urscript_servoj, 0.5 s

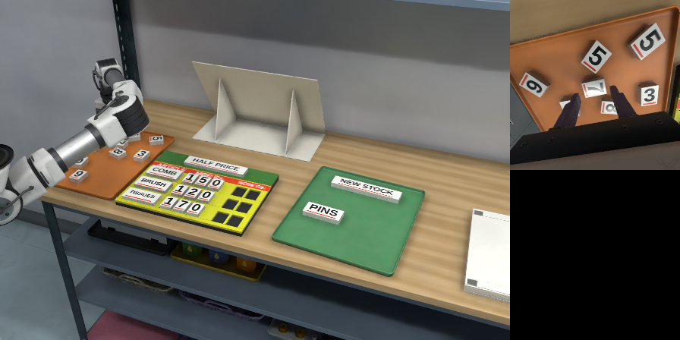R joints 7 107 -96 87 -73 85 46, 693 343 933, 0 1 -100, 53 -85 -1, 54. Torso joints 592. Base. Camera 103 -1171 1801, 51 67 -55, 79 -61 -1
servoj([0.1158, 1.8631, -1.6670, 1.5113, -1.2729, 1.4859, 0.8106])
rq_move(130)
set_torso([0.592])
set_base([0.000, 0.000, 0.0000])

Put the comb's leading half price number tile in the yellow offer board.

servoj([0.1091, 1.8536, -1.6783, 1.5086, -1.2802, 1.4777, 0.8204])
set_base([0.000, 0.000, 0.0001])
